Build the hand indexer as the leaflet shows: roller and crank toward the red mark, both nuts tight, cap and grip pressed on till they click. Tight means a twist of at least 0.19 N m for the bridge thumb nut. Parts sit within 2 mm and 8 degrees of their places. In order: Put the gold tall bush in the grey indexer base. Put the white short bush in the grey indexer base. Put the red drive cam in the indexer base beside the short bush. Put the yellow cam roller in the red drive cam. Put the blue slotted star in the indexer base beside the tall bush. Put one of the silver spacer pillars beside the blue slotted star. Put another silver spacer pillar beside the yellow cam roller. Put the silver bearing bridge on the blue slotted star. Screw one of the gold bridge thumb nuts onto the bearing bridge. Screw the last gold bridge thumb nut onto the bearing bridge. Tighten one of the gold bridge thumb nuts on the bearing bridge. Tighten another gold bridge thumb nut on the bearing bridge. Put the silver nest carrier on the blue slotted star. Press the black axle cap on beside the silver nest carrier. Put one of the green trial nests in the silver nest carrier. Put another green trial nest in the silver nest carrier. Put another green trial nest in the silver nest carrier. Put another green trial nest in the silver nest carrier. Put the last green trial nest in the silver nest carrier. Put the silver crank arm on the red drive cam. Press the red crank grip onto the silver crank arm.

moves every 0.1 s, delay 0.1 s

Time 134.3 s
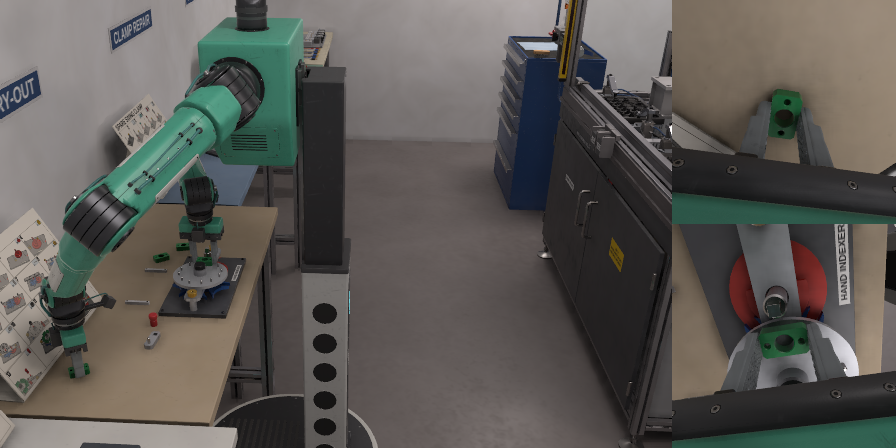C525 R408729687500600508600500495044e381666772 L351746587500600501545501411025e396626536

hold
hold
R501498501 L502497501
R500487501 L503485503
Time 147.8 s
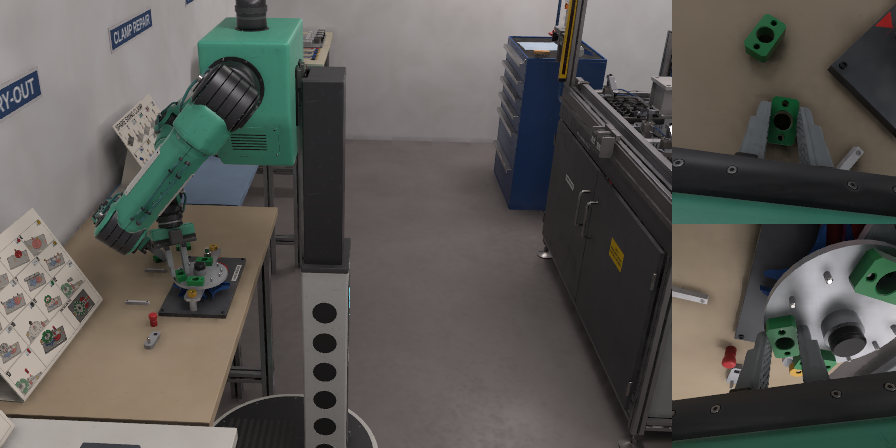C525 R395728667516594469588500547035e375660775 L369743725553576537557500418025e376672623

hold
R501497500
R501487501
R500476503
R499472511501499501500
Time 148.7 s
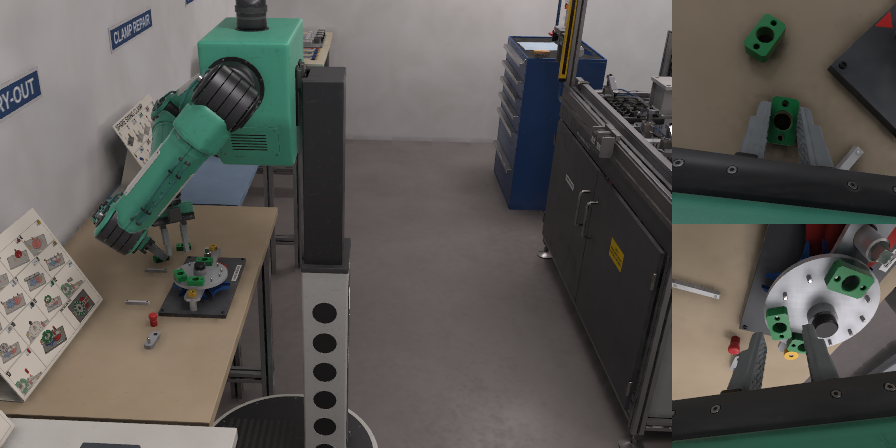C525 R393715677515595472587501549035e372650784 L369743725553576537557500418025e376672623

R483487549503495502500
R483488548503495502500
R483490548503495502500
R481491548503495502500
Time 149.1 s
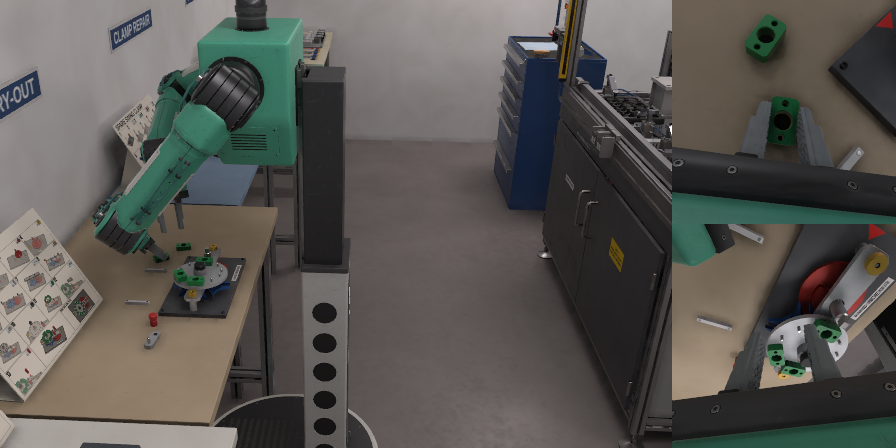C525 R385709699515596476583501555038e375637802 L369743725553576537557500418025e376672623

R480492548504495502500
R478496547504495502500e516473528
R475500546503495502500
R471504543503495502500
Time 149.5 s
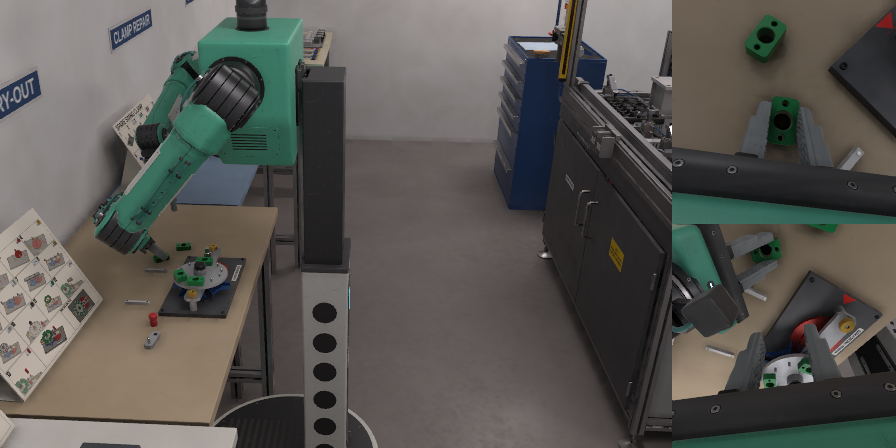C525 R376706720513597482579501562038e383625818 L369743725553576537557500418025e376672623

R468507541503495502500 L501497499
R467511538503495502500 L503485497
R466513536503494502500 L505472493500499500500e492492484
R466514535503494503500 L513469485500497500500e494493471
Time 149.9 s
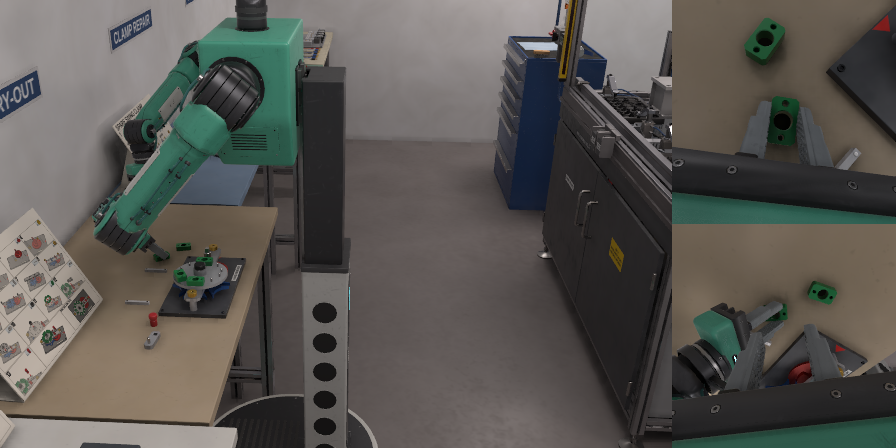C525 R362710739512598486574501568038e390619825 L370741725553576537557500418025e375672621

R464514535503495503500 L522471476500496500500
R465515534503495503500 L529476469500494499500
R465515535503495503500 L532479464500493499500
R465516535503495503500e493500495 L534482462501493499500
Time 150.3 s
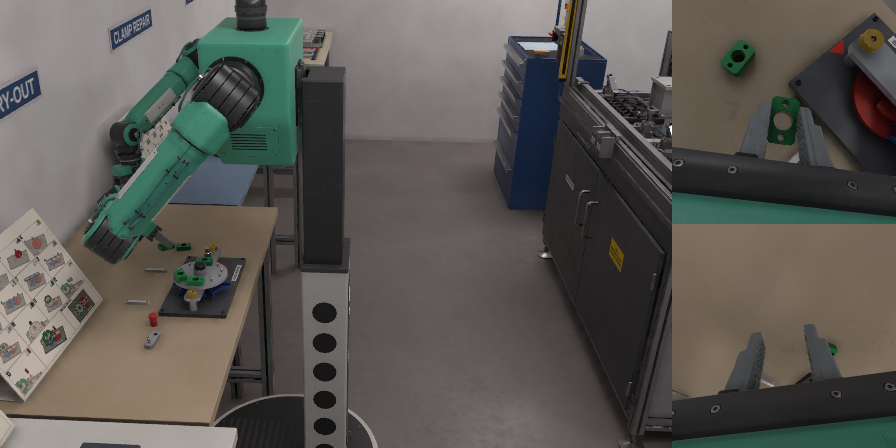C525 R344717756509599492567500574038e390618825 L379728714549577541564500423025e377670599

R464516535503495503500 L535484462501493499500
R465515534502495503500 L535485463500493499500
R464516535502495503500 L535486462500493500500
R464517535503495504500 L535487461500493500500
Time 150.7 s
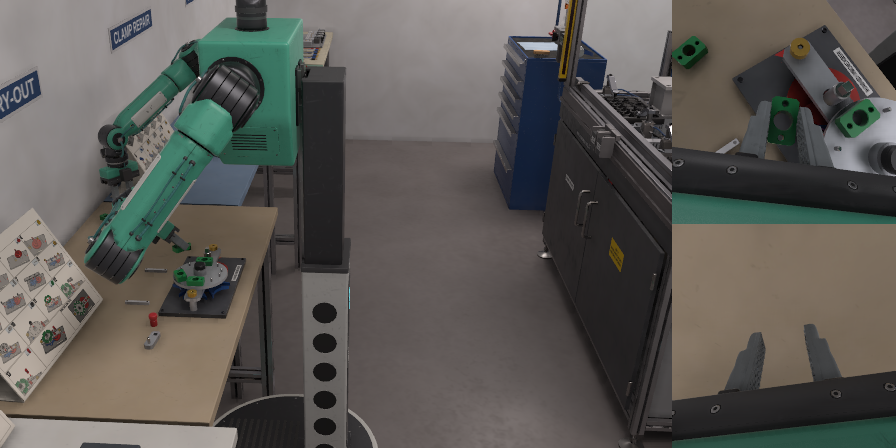C525 R328725772506600495561500579038e387620822 L394721697545576546572500430025e387668577

R465517533503495504500 L535488461500493499500
R467518531502495503500 L535491461500493499500
R470521528502495503500 L534496461500493500500
R479522520 L531502465501494500500
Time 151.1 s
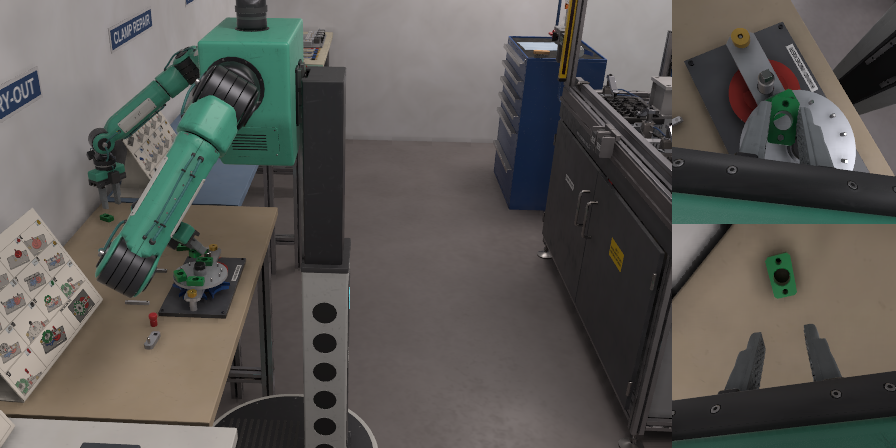C525 R314732785502600499555500583038e383624818 L407717682540576551578500438025e397664562

R490520511501498502500 L527507470501495500500
R497512504 L519513479500496500500
R500504500 L511517489
L505511496
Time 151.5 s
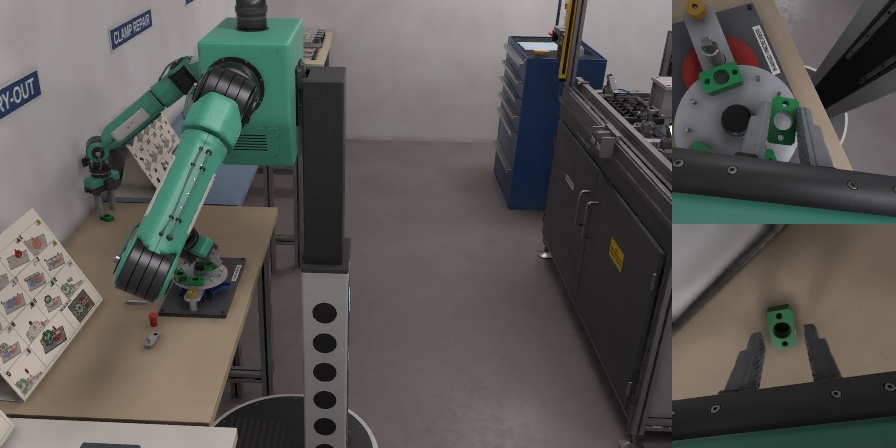C525 R308740791500600500552500585038e380630812 L418720670536576554583500445025e410658549

L501504499
hold
hold
hold
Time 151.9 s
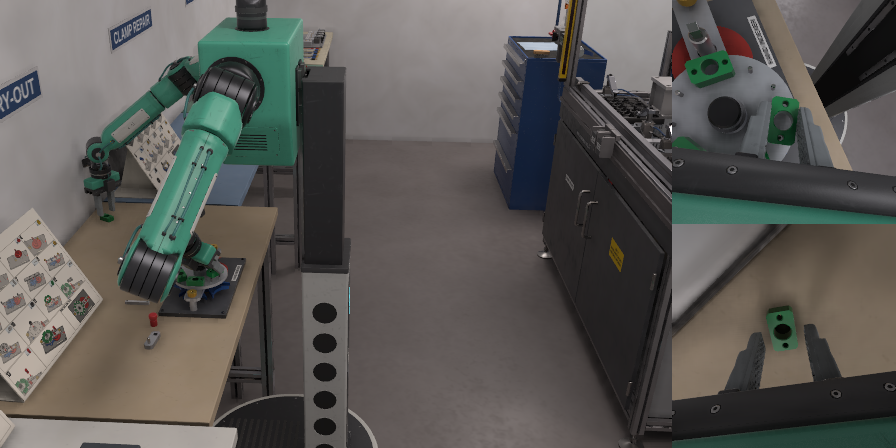C525 R307741791500600500552500585038e380630812 L419723669536576554583500445025e411659549

hold
R501498500
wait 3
R501506499 L501503500500499500500
R501512499 L501506500
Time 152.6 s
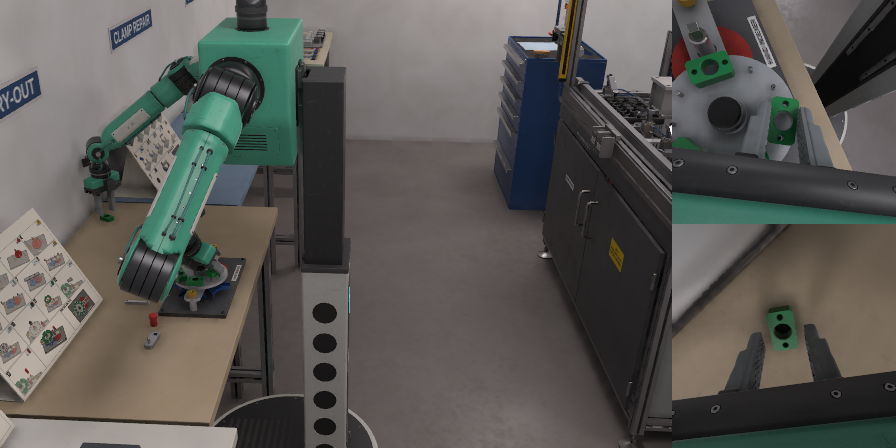C525 R307740791500600500552500585038e380630812 L419723669536576554583500445025e411659549

R501512499 L501507499
R501508499 L501506499
R501504499 L501504500
L501501500
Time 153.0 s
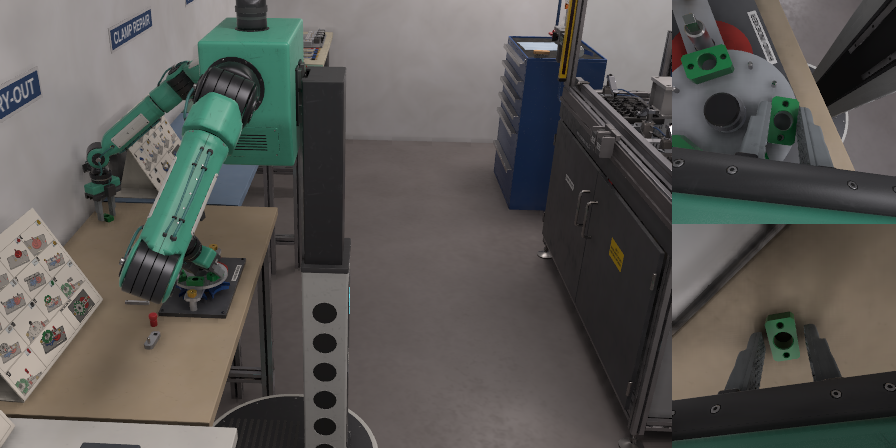C525 R307745791500600500552500585038e380633810 L419726669536576554584500446025e411659549

hold
R501498500500500500462
hold
hold
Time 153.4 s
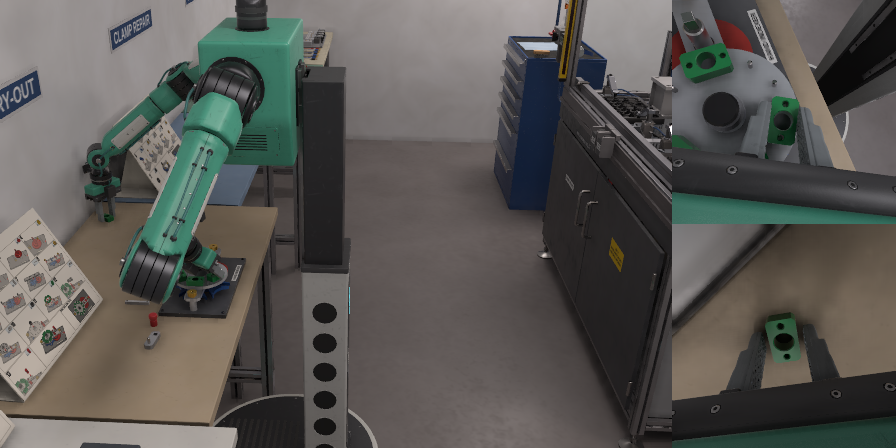C525 R307746791500600500552500585026e379634810 L419726669535576555584500446025e411660549

hold
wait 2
L501501500
L501503500
hold
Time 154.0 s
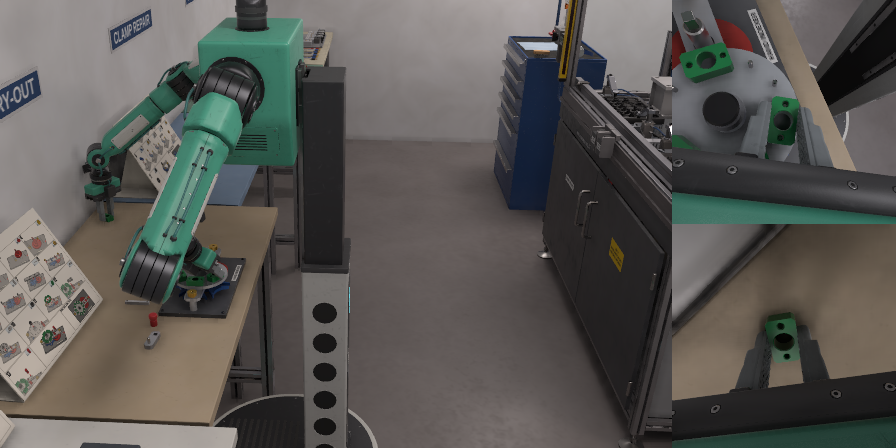C525 R307746791500600500552500585025e379634810 L419727669535576555584500446025e411660550

L501501499500500500510
hold
hold
hold
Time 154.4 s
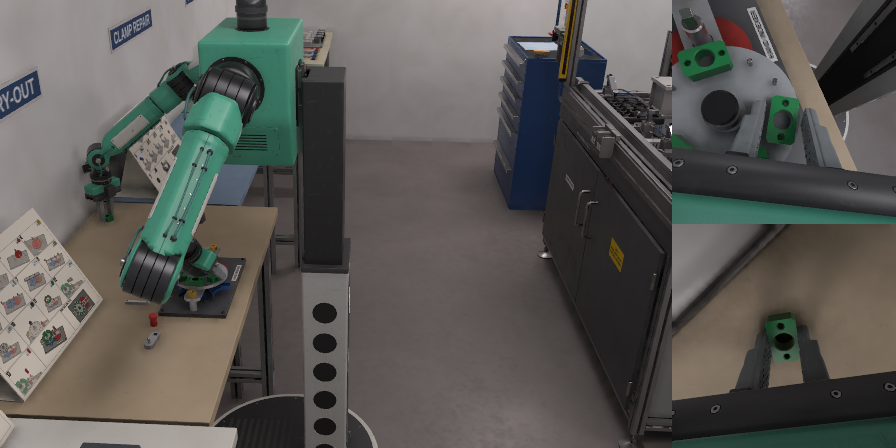C525 R307746791500600500552500585025e379634810 L419727669536576555584500446035e411660550

R502497499 L501497500
R503487498500501500500 L501486500
R506476495 L500476498499500501500
R515473486500502500500 L497475493496500503500
R525477476500503500500e506481515 L493481488493500504500
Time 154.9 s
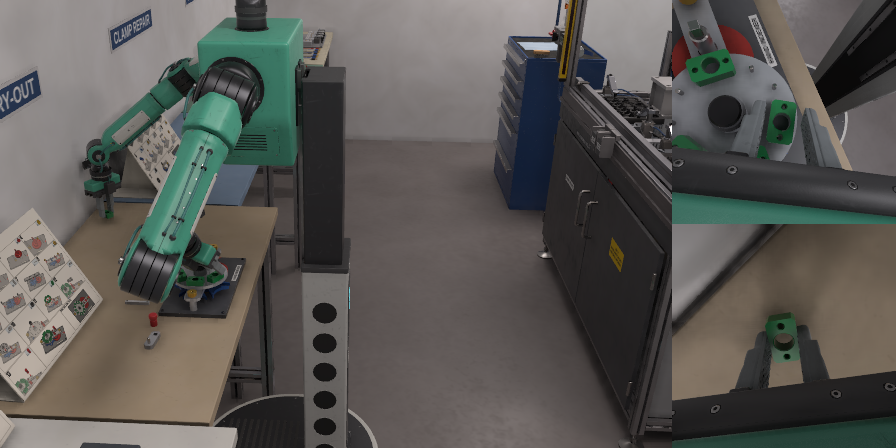C525 R308741790500600500553500585025e381630813 L418722668535576554584500446035e411658549

R532483469500504500500 L489491482489500507500
R535487464500505499500 L486500476486500509500
R537490463500505499500 L484505474485500510500
R537491463500505500500 L484507474485500510500
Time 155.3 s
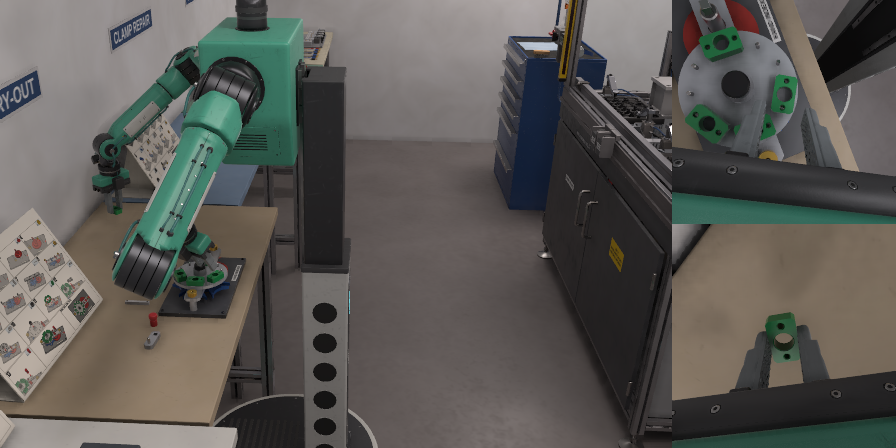C525 R321733777500600500558500581025e384623819 L414718661527587541584500446035e409655547

R538493463499505500500 L484507474485500510500
R539493462499505499500 L483508473484500510500
R538493463500505499500 L484508474484500510500
R537492463500505500500 L485507476485500509500
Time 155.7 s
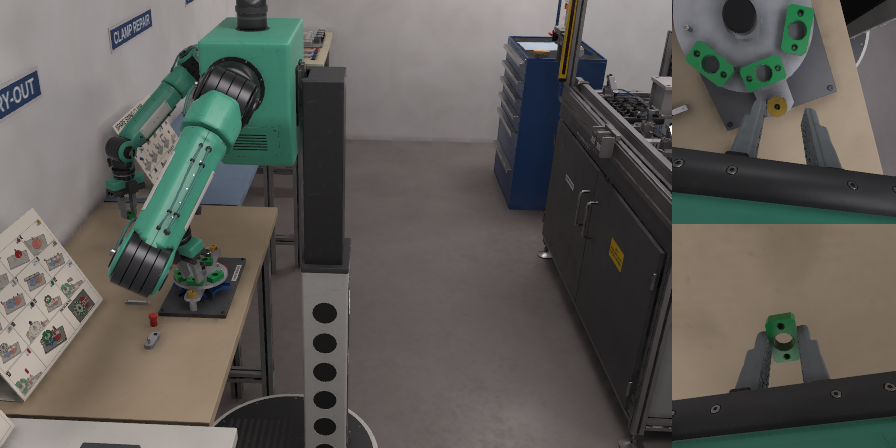C525 R337730761500600500564500577025e387623821 L406721649513597520584500446035e408654546

R537492462500505500500 L487506479488500508500
R537493463500505500500 L491504485491500506500
R537493463500505500500 L496502492495500503500
R538492463500505500500
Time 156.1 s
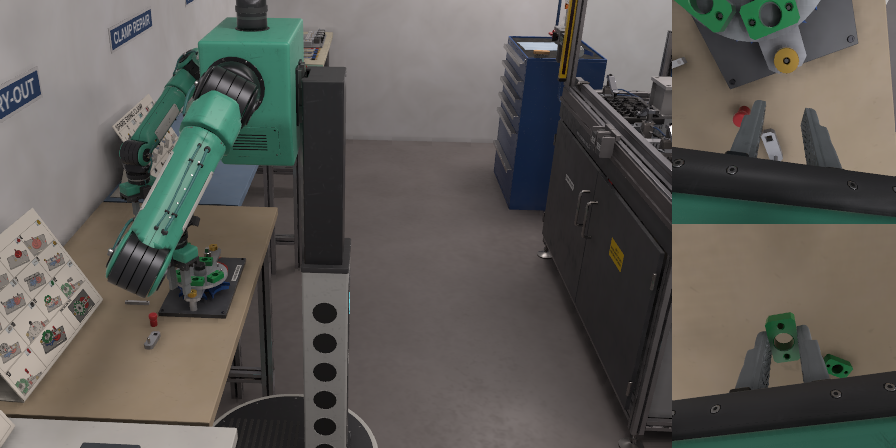C525 R353727745500600500570500572025e386626820 L400724641502600502584500446035e406655547

R538492463499505500500e491512486
R537493463499505500500 L501499500
R538493463500505499500
R538493463500505499500
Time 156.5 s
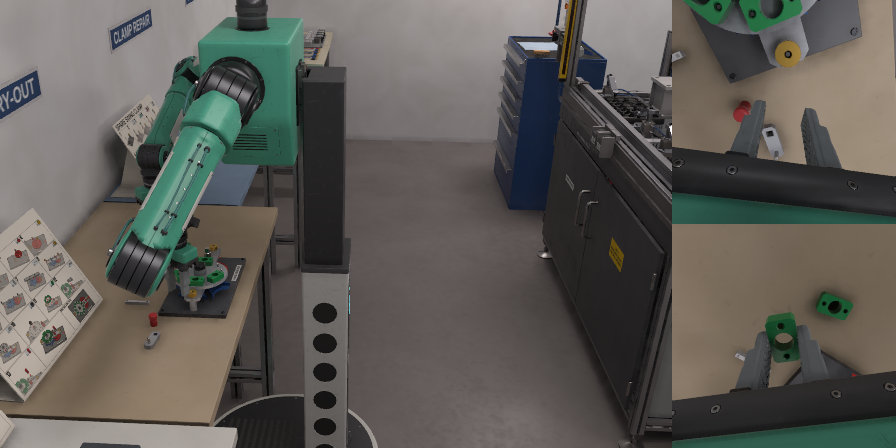C525 R372723727500600499576501565025e382634812 L400724640501600501584500446035e406655548

R537492463500505500500
R537492463500505500500
R538493464500505500500
R538494463500505500500
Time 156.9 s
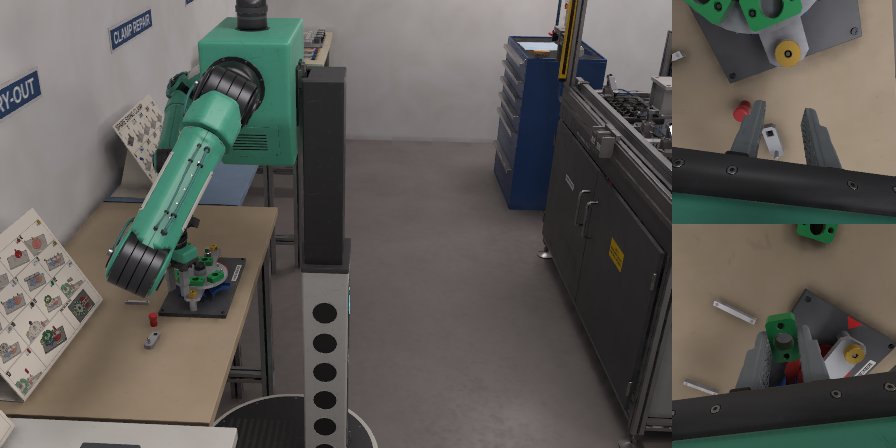C525 R388720711500600499581500559025e378645799 L400724640501600501584500446035e406655548

R538495463500505500500
R538495463500504500500
R538497464500504500500
R538500465500505500500
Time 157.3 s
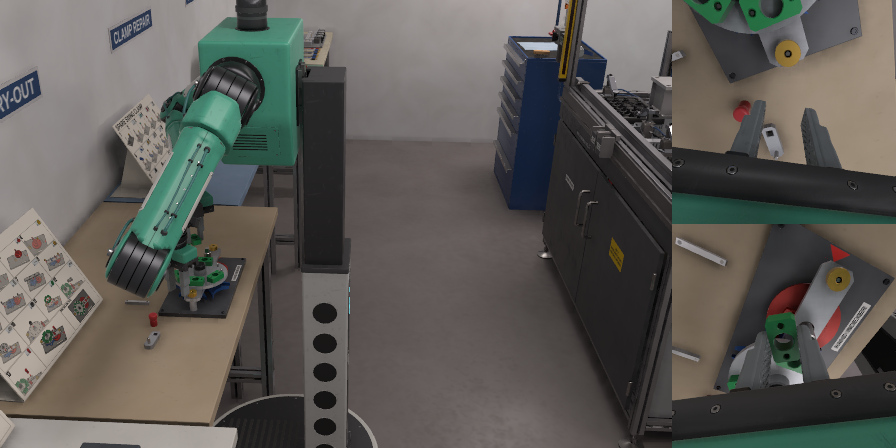C525 R402718696500600499584500554025e377655786 L400724640501600501584500446035e406655548

R535505467500505500500
R530509471499504500500
R521513481499503500500
R512515490
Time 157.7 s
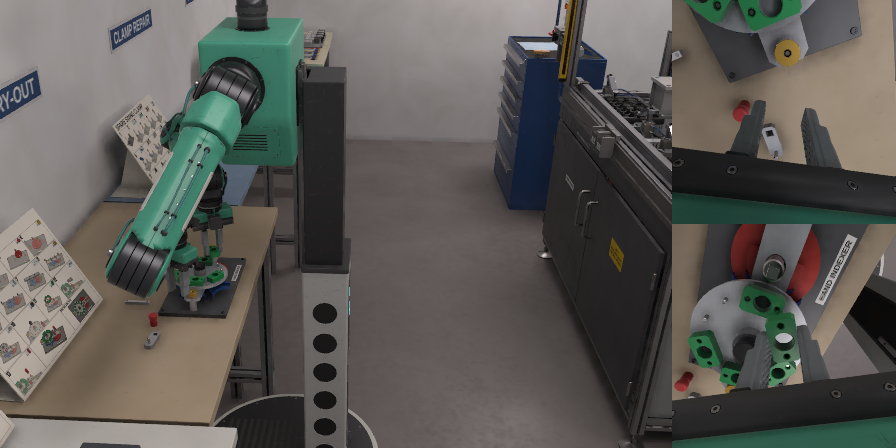C525 R416720682500600499588500548025e381668768 L400724640501600501584500446035e406655548

R505510497
hold
hold
hold
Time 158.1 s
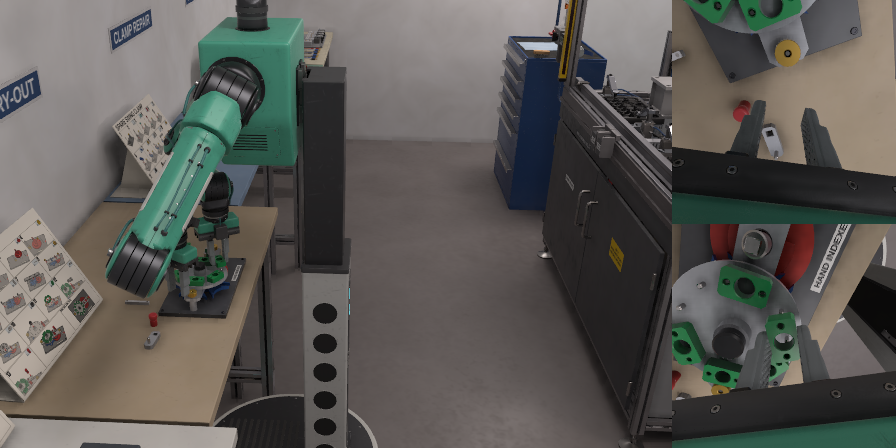C525 R419724679500600499589501546025e383670765 L400724640501600501584500446035e406655548

hold
hold
R501500502
L502499502
hold
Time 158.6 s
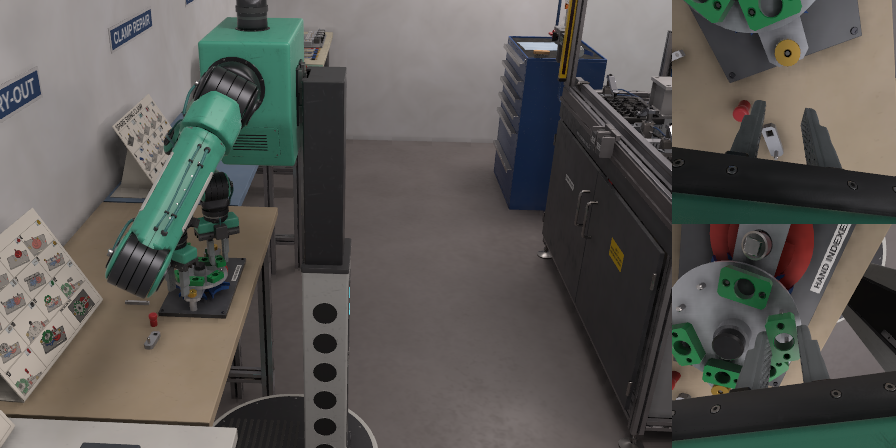C525 R419724679500600499589501546025e383670766 L400724640501600501584500446035e406655548

R501500501
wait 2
R501503501
R501507501
R501508501
